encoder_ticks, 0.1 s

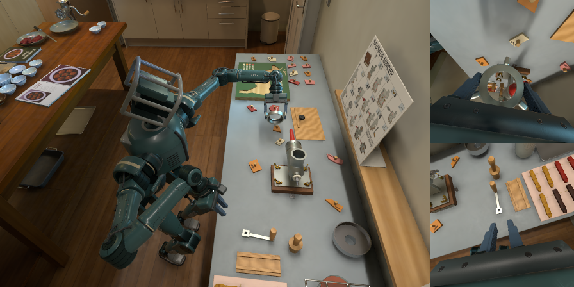R joints 119 63 -89 131 -89 86 60, 406 -214 228, 49 7 -87, 14 -99 0, 23. L joints 95 78 -87 76 -47 85 100, 473 414 164, 20 -68 -70, 97 22 7, 87. Torso joints 311. Base. Camera 597 -687 1118, -27 63 -73, 94 35 -5
3397,2769,1032,3535,1036,3032,2736,23,3124,2935,1053,2917,1513,3010,3186,87,311,0,0,2048

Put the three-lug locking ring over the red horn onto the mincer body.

3398,2771,1034,3535,1038,3033,2735,23,3086,2814,1039,2743,1580,3015,3138,76,310,0,0,2048
